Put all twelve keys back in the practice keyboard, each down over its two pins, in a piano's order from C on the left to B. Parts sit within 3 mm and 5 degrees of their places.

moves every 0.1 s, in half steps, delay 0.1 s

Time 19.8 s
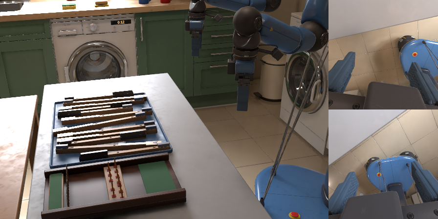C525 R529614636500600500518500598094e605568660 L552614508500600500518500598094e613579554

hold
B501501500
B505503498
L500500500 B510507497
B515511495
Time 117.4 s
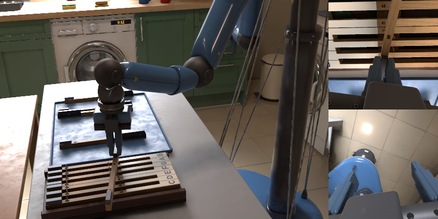C525 R579653748500600500571500570094e589612671 L462640482500600500400500502011e522599532

L514500476499550498500
L512498475499552498500
L513498474500552500500
L515498473500552500500
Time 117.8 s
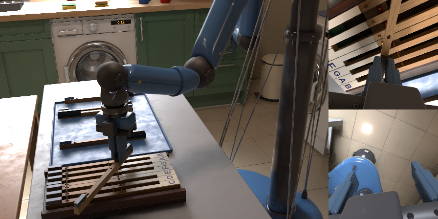C525 R579653748500600500571500570094e589612671 L465640477500600500409500541011e522598529

L514498472498552501500
L514498472498550501500
L514500472500550500500
L516500471500552500500
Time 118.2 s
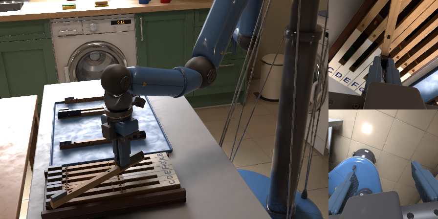C525 R579653748500600500571500570094e589612671 L468640470500600500436500576011e523597525

L516500471500548500500
L516500471498544501500
L513502474498536501500
L511504478500528500500
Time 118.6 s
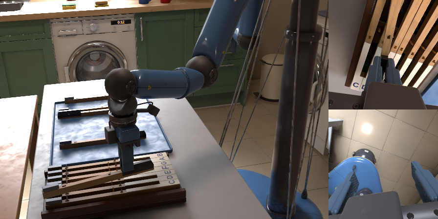C525 R579653748500600500571500570094e589612671 L471640464500600500463500593011e524596523

L508504482500516500500
L508506486500506500500
L505504493
hold
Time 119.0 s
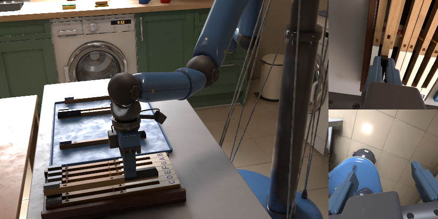C525 R579653748500600500571500570094e589612671 L474642459500600500477500597011e524595520

hold
L500502500498502501500
L502506499
L502508499500500500500
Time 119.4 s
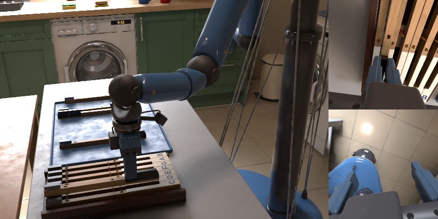C525 R579653748500600500571500570094e589612671 L474642459500600500478500597011e524595521

L500508500
L500510500
L500514500
L500516500
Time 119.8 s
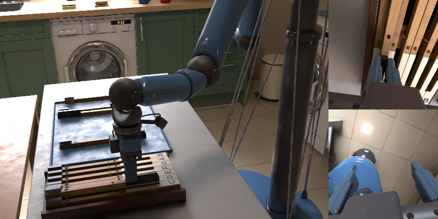C525 R579653748500600500571500570094e589612671 L474645459500600500477500597011e524595521

L500516500
L500516500
L500514500
L500510500
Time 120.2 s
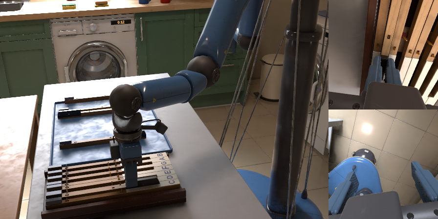C525 R579653748500600500571500570094e589612671 L474649459500600500477500597011e524595521

L500506500
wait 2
L500500500500500500510
L500500500500500500508
hold
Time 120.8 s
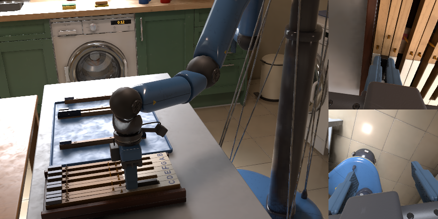C525 R579653748500600500571500570094e589612671 L474650459500600500477500597011e524595521

hold
hold
hold
L500496500
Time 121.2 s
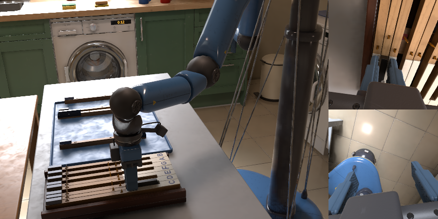C525 R579653748500600500571500570094e589612671 L474650459500600500477500597019e524595521

L501482502
L500468504
L497474524
L493486549
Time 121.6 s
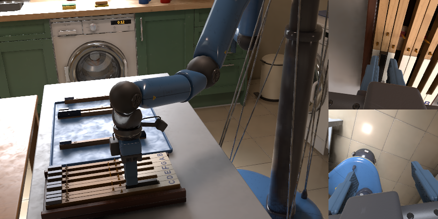C525 R579652748500600500571500570094e589612671 L474645461500600500477500597019e525596522

L489496575
L486498592
L484498600
L483500603
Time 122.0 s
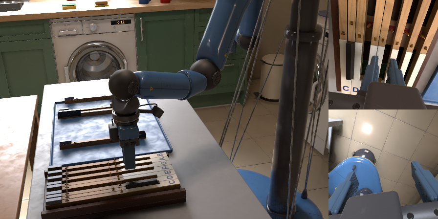C525 R579653748500600500571500570094e589612671 L471644478500600499477501597019e527601531

L484500604
L486500603
L485500602
L483502603
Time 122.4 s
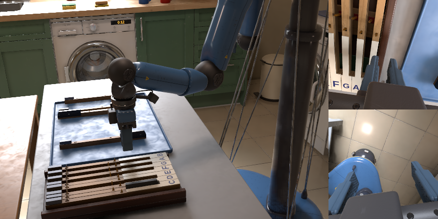C525 R579653748500600500571500570094e589612671 L467644504500600499477501597019e532607546

L484506604
L486508603
L485514597
L486522587
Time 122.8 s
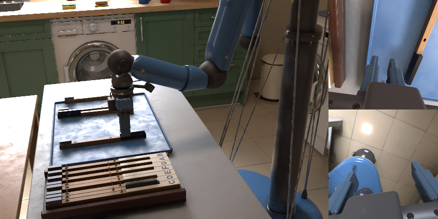C525 R579653748500600500571500570094e589612671 L464646524500600499477501597019e535609552

L488524573
L490522556
L493518538
L498514522
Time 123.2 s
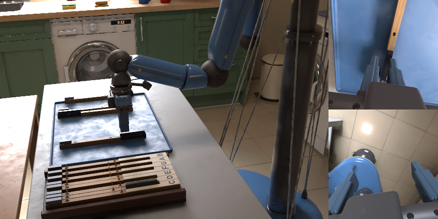C525 R579653748500600500571500570094e589612671 L462651540500600499477501597019e538610557

L500508509
hold
hold
L500502500
L499506498
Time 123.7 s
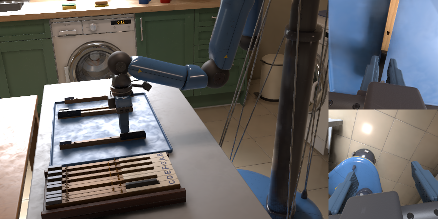C525 R579653748500600500571500570094e589612671 L462652541500600500477500597019e538610558

L499510498500502500500
L500512500
L500514500
L500512500
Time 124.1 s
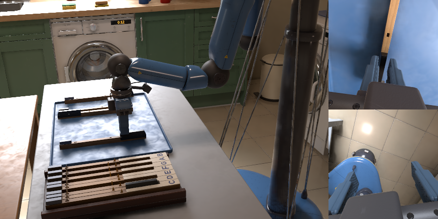C525 R579653748500600500571500570094e589612671 L462655541500600500478500598019e538610558

L500508500
L500504500
L500502500
hold
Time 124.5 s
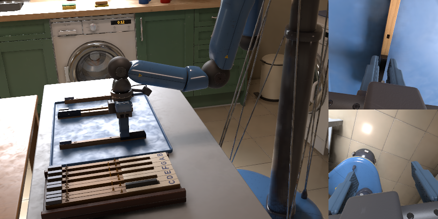C525 R579653748500600500571500570094e589612671 L461657541500600500478500598019e539610558

hold
L500500500500500500482
hold
hold
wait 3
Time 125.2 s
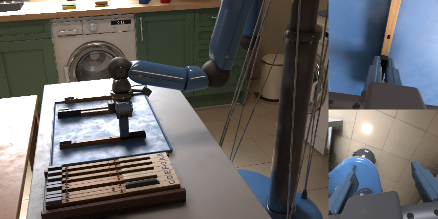C525 R579653748500600500571500570094e589612671 L461657541500600500478500598011e539610558

L500496500
L500484500
L500470500
L500460500
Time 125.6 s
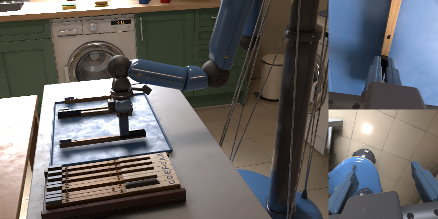C525 R579653748500600500571500570094e589612671 L461653541500600500478500598011e538610558

L499454498
L483460489
L464468476
L456470453
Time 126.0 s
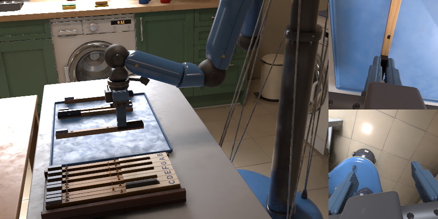C525 R579653748500600500571500570094e589612671 L459646539500600500478500598011e535609557

L459468429
L483476411
L512484402
L529492400
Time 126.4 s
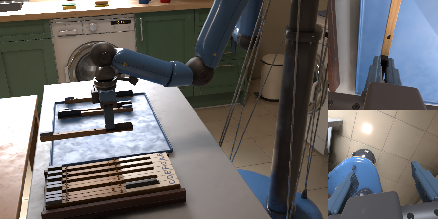C525 R579653748500600500571500570094e589612671 L453640523500600500478500598011e525605550

L535496401
L535498401498498501500
L534500399
L534500399
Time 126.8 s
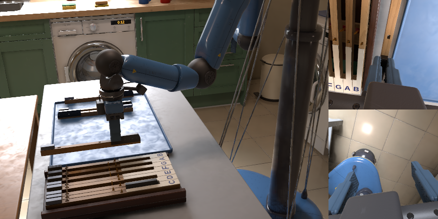C525 R579653748500600500571500570094e589612671 L461640497500600500477500597011e525603540

L535498401
L535498406
L532500412
L526502427
